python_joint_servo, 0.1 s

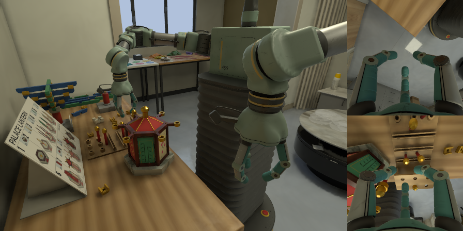R joints 103 49 -115 101 -111 89 -21, 498 -295 173, 0 -1 -100, -71 -70 1, 45, tips 0 -30 146, 27 15 146, -26 15 146. L joints 118 49 -127 92 -99 89 -116, 519 344 241, 0 0 -100, -58 -82 0, 40, tips 0 28 146, 24 -14 146, -24 -14 146. Torso joints 375. Base. Camera 866 497 532, -58 -70 -41, -76 65 -2
right.servo_j([1.801, 0.859, -2.006, 1.762, -1.930, 1.545, -0.370])
right.gripper.move(0.045)
right.move_thumb(0.000, -0.030, 0.146)
right.move_index(0.027, 0.015, 0.146)
right.move_middle(-0.026, 0.015, 0.146)
left.servo_j([2.056, 0.855, -2.213, 1.613, -1.722, 1.554, -2.025])
left.gripper.move(0.040)
left.move_thumb(0.000, 0.028, 0.146)
left.move_index(0.024, -0.014, 0.146)
left.move_middle(-0.024, -0.014, 0.146)
torso.move(0.375)
base.move(0.000, 0.000, 0.000)

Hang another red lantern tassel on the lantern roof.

right.servo_j([1.735, 0.859, -2.027, 1.738, -1.939, 1.459, -0.550])
right.move_index(0.026, 0.015, 0.147)
left.move_index(0.025, -0.015, 0.146)
